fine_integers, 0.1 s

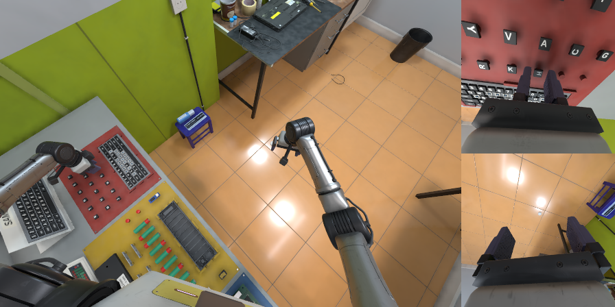R 565 -139 58, 0 0 -100, 0 100 0, 94. L 277 651 32, 0 0 -100, 51 86 0, 26. Camera 214 14 772, 35 9 -93, 26 -97 0
56498,-13917,5845,-1,31412,-4,9400,27714,65140,3241,8379,30259,-72,2600

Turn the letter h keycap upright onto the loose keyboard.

56505,-13945,5842,-12,31412,-6,9400,27740,65038,2639,8362,30265,-69,2600
